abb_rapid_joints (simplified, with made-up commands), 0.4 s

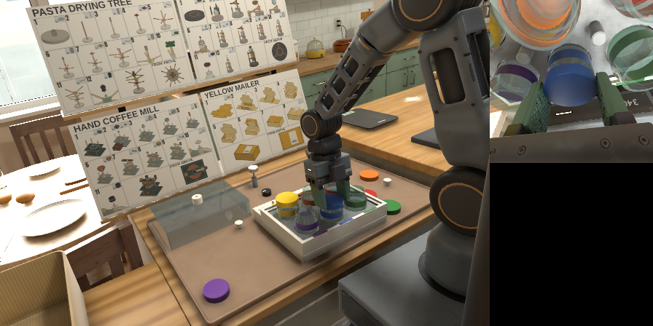R joints -9 11 130 3 48 11, 358 54 107, -17 2 -99, -8 -100 0, 55. Torso joints 507. Base. Camera -220 528 552, 83 -38 -41, -46 -88 -13
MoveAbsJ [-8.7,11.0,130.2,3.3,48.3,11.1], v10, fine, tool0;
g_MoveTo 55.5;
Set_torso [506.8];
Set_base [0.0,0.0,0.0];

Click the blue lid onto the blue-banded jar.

MoveAbsJ [-8.7,10.3,130.2,3.3,49.0,11.1], v10, fine, tool0;
g_MoveTo 46.1;
